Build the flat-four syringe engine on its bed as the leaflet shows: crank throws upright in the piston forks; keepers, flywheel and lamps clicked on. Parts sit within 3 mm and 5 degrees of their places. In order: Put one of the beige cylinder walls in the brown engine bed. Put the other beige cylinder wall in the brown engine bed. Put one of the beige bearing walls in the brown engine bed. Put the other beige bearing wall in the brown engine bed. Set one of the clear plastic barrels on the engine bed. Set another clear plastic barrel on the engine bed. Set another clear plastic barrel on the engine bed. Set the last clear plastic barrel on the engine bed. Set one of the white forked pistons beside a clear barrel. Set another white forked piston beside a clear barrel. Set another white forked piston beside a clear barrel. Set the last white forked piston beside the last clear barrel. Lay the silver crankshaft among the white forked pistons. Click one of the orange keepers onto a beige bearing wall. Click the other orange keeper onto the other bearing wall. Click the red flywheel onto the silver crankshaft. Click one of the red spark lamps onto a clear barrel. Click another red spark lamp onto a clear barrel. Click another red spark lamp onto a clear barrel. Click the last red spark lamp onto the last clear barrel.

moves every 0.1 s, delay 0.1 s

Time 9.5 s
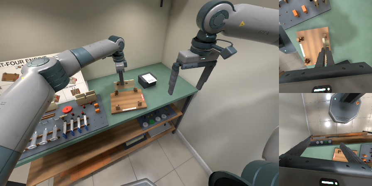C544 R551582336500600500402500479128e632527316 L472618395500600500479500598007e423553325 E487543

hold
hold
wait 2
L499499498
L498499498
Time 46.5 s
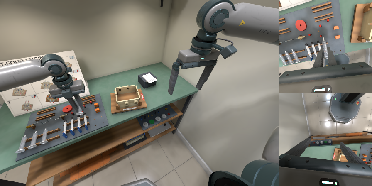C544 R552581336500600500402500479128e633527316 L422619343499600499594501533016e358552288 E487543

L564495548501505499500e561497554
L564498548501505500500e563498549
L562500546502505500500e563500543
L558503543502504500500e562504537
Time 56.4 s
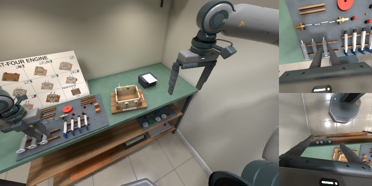C544 R552582337500600500402500479128e633527316 L377638312500600500591500542029e335560239 E487543

hold
hold
hold
L501499499500500500471
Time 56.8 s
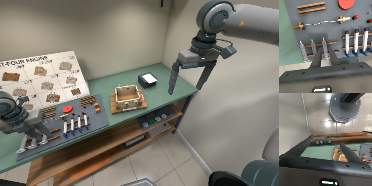C544 R552582337500600500402500479128e633527316 L377640312500600500591500542029e335561239 E487543

hold
hold
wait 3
L501491500
L504483502
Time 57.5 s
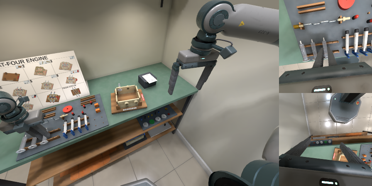C544 R552582337500600500402500479128e633527316 L377640312500600500591500542016e335561239 E487543

L514478508500501500500
L526478515500502500500
L541480526500503500500e511493547
L552481534500503500500
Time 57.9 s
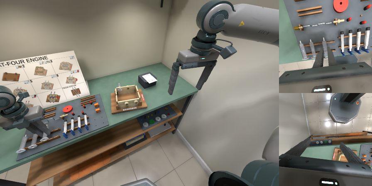C544 R552581337500600500402500479128e633527317 L381634314500600500591500541016e336560243 E487543

L561482540500503500500
L564483541500504500500
L566485542500504500500
L566486542500504500500e539494570
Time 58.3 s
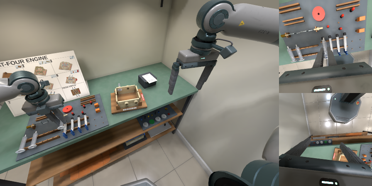C544 R552581337500600500402500479128e633527316 L401627327500600500593500538016e343557265 E487543

L566488542501504500500e546493568
L566489542501504500500e547493562
L566490542501504499500e552495559
L566490543501504499500
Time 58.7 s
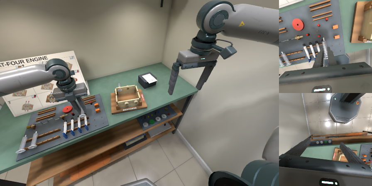C544 R552582336500600500402500479128e633527316 L424624342499600499594501533016e359555289 E487543

L565492543501504500500
L565493542501504500500
L565494542501504500500
L565495542501504499500e567498539
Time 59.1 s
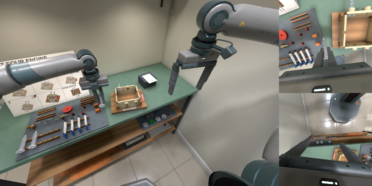C544 R551582336500600500402500479128e633527316 L447621357500600499596501529016e379554307 E487543

L563496541502504499500e569497535
L559498539502503500500e568498529
L551501533502503500500e562502523
L542504528e554504517
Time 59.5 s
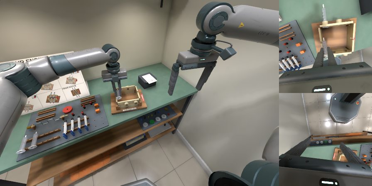C544 R551583336500600500402500479128e632528316 L470620372500600499597500524016e403554320 E487543

L530507520501502499500
L519509514
L509507507
hold
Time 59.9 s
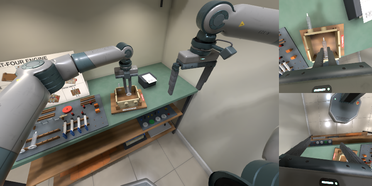C544 R551582336500600500402500479128e632527316 L483622380500600499598500522016e418554324 E487543

L499500500501500500500
hold
hold
hold
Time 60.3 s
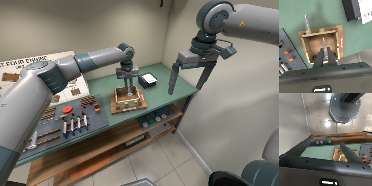C544 R551582336500600500402500479128e632527316 L484623381500600500598500522016e420555324 E487543

hold
hold
L498499498
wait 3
L498508499
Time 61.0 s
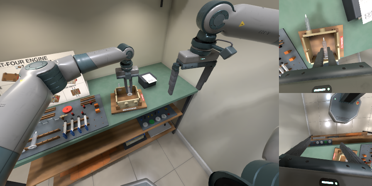C544 R551582336500600500402500479128e632527316 L484623381500600500598500522016e419555324 E487543

L498516500
L497523500
L498522502
L497515508
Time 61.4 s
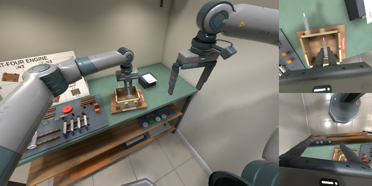C544 R551582336500600500402500479128e632527316 L483629381500600499598500522016e419558324 E487543

L496507514
L496501515
L497499512
L497499510
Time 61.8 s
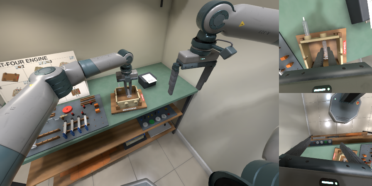C544 R551582336500600500402500479128e632527316 L482632386500600499598500522016e422561325 E487543

L496498511
L496499515
L496499517
L497499512
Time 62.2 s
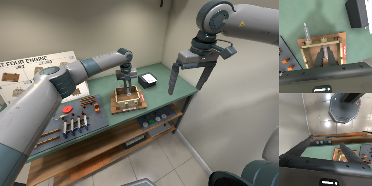C544 R551582336500600500402500479128e632527316 L481632390500600499598500522016e425561325 E487543

hold
hold
L499499499
hold
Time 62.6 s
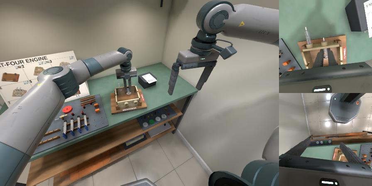C544 R551582336500600500402500479128e632527316 L481632393500600500598500522016e428561325 E487543

L500499499
hold
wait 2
L500498498
hold
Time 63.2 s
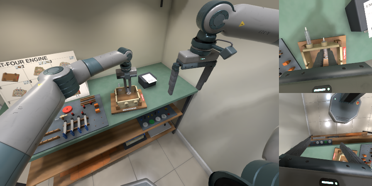C544 R551582336500600500402500479128e632527316 L481632393500600500598500522016e428561326 E487543

hold
hold
L499499499500500500510
L499499499500500500507
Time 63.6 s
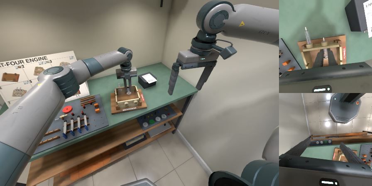C544 R551582336500600500402500479128e632527316 L481632393500600500598500522016e428561325 E487543

hold
hold
L500494497
L500485495e498490499
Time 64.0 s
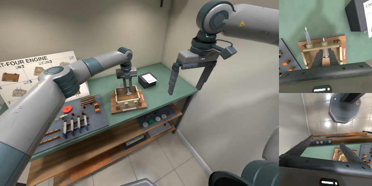C544 R551582336500600500402500479128e632527316 L481632393500600499598500522023e429561326 E487543

L502480486
L504483474
L507491466500500500490
L506497466
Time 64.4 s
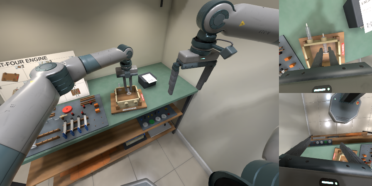C544 R551582336500600500402500479128e632527316 L482627388500600500598500522023e425557325 E487543

L505504473
L503512483
L499514498
L496510513
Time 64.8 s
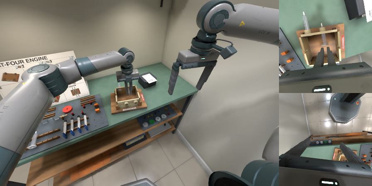C544 R551582336500600500402500479128e632527316 L484628380500600500598500522013e419558324 E487543

L494504524
L493500529e525499505
L493499528
L493498524
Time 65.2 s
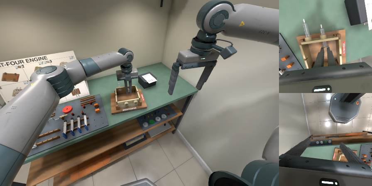C544 R551582336500600500402500479128e632527316 L482631386500600499598500522013e424560325 E487543

L495499515
L497499507
hold
hold
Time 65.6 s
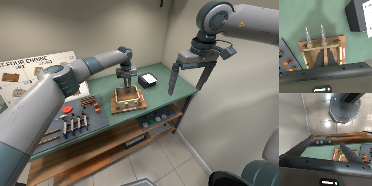C544 R551582336500600500402500479128e632527316 L481631393500600499598500522013e429560326 E487543

hold
L500498496
L501496493
L501488492
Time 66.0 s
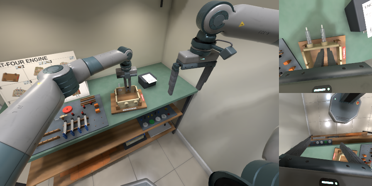C544 R551582336500600500402500479128e632527316 L481631393500600500598500522013e429560326 E487543

L500479492
L495475491
L488478487
L474484479500499500500
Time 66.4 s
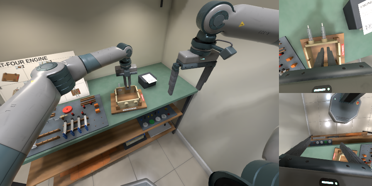C544 R551582336500600500402500479128e632527316 L481626391500600500598500522013e426557325 E487543

L460489469500498500500e446494487
L446495459500497500500e432496481
L437498452499496500500e426498474
L434501449499496500500e424502467
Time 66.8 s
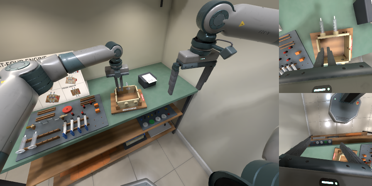C544 R551582336500600500402500479128e632527316 L466621380500600501597500524013e408554321 E487543

L433502448499496500516e428503463
L433504448499497500500e431502458
L433505448498497500500
L432506448498496499500
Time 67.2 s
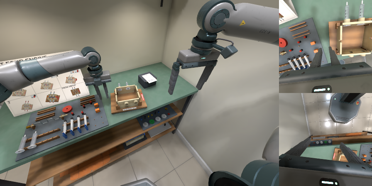C544 R551581336500600500402500479128e633527316 L446621365500600502596500528029e381553309 E487543

L432506448498496499500
L432507448499496500500
L433507448499496500500e449503438
L433508448499496500500
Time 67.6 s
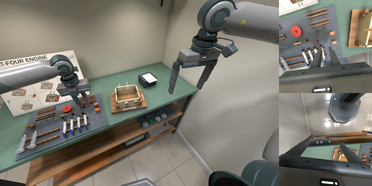C544 R552581336500600500402500479128e633527316 L420623346500600501594499533029e360555290 E487543

L433508448499496500500
L434509449499497501500
L434508450499497501500
L436508451499497500500
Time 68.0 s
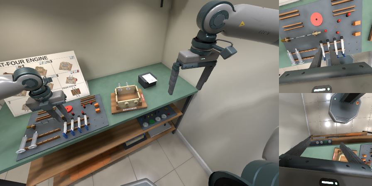C544 R552582336500600500402500479128e633527316 L396627328500600501593500537029e343557265 E487543

L439508453499496500500e480500432
L447507458
L455505465500497501500
L466504473
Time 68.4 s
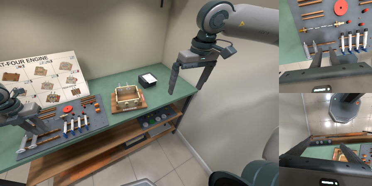C544 R552582337500600500402500479128e633527316 L375630313500600500591499540029e335558240 E487543

L476503480
L486501489499499500500
L494500495
hold
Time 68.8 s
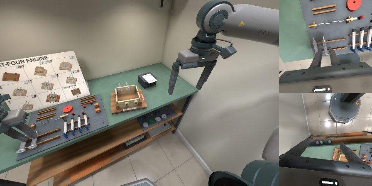C544 R552582337500600500402500479128e633527317 L367632307500600500591500542029e334558229 E487543

hold
hold
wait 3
L502499500
hold
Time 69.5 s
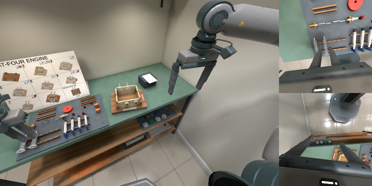C544 R552582337500600500402500479128e633527316 L366632307500600500591500542029e334558229 E487543

hold
hold
L500508499
L500516499
L500521499
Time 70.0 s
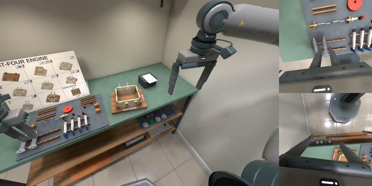C544 R552582337500600500402500479128e633527316 L367632307500600500591500542029e334558229 E487543

L501518499
L501512499
L501507499
hold
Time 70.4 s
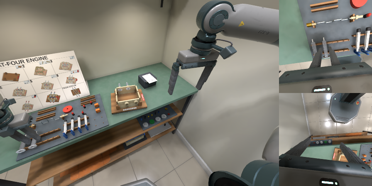C544 R552582337500600500402500479128e633527316 L367639307500600499591500542029e334560230 E487543

hold
hold
L500499499501500500471
hold
hold
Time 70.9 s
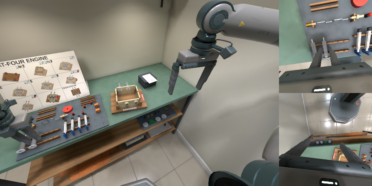C544 R552582337500600500402500479128e633527316 L367640307500600500591500542029e334560229 E487543

hold
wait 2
L502491500500499500500
L506482503500497500500
L517477510500489500500
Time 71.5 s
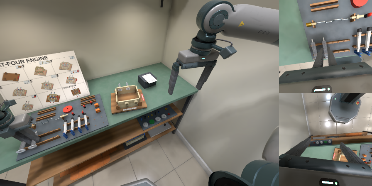C544 R552582337500600500402500479128e633527316 L367639307500600500590500543016e334560229 E487543

L531478518499480500500e503493533
L547480528499469501500
L558481535499462501500
L565483540500457500500
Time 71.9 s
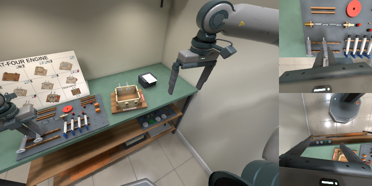C544 R552581337500600500402500479128e633527317 L376632313500600500579500561016e335558238 E487543

L567485541500455500500
L568487541501454500500
L568487541501454500500e534495573
L568488541501454500500e539494570
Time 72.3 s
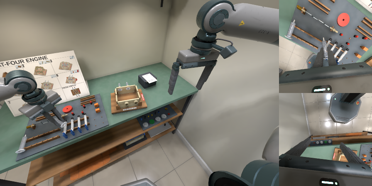C544 R552581336500600500402500479128e633527316 L399626327500600499538501593016e343557263 E487543

L568489541500454499500e544494568
L569491541500454499500e548497565
L569491541501454500500e552496561
L568492541501454500500e557496558
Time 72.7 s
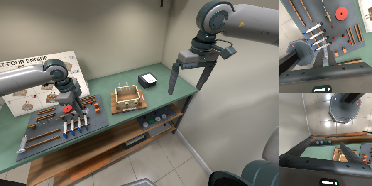C544 R551582336500600500402500478128e633527316 L423623341500600499482501598016e357556287 E487543

L568492541501454500500e559495553
L568493541501454500500
L568493541501453500500
L568496541501453500500
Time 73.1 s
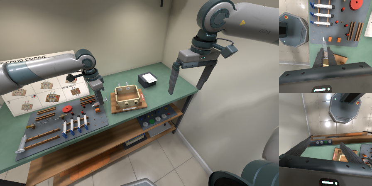C544 R551581336500600500402500479128e632527316 L447620356500600499433501574016e378553307 E487543

L567497541501454500500
L565498540501456500500e573499531
L561499537502458500500e569499524
L553501533502463500500e565500519
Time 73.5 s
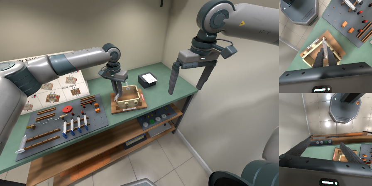C544 R551582336500600500402500479128e632527316 L471620370500600498404500527016e403553320 E487543

L544504527502468500500e556503513
L532507520502477500500
L521509514502484499500
L510507508501491499500
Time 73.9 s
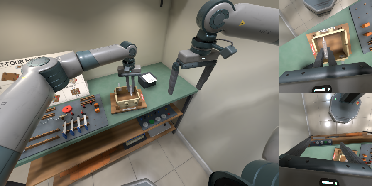C544 R551581336500600500402500479128e632527316 L488620380499600499401499486016e424552325 E487543

hold
hold
hold
hold
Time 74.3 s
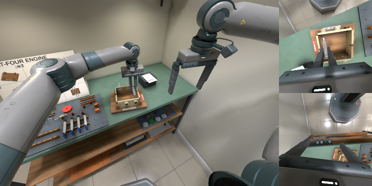C544 R551581336500600500402500479128e632527316 L491622383500600499402500478016e428554326 E487543

hold
hold
L498498498
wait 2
L499499498
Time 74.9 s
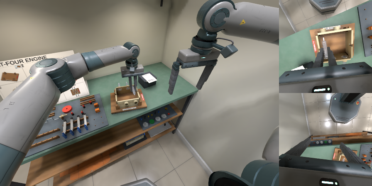C544 R551581336500600500402500479128e632527316 L491622382500600499402500478016e427554325 E487543

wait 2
L499508498
L499517498
L499523497
L500522496
